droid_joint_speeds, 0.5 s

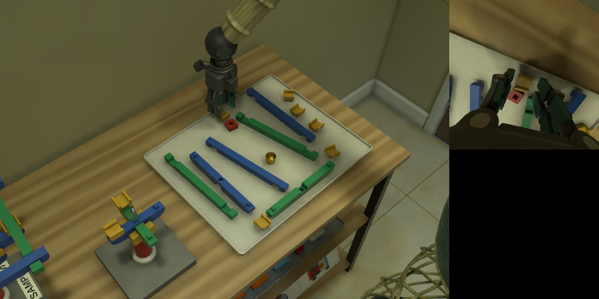R joints 117 29 19 92 -53 -38 51, 790 -336 63, 1 0 -100, -39 -92 -1, 46. Torso joints 705. Base. Camera 420 650 1147, 22 -59 -78, -94 -34 0

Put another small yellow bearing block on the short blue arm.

[-0.08, -0.01, 0.01, -0.03, -0.03, 0.04, 0.01, 0.59, 0.001, 0.000, 0.000, 0.000]
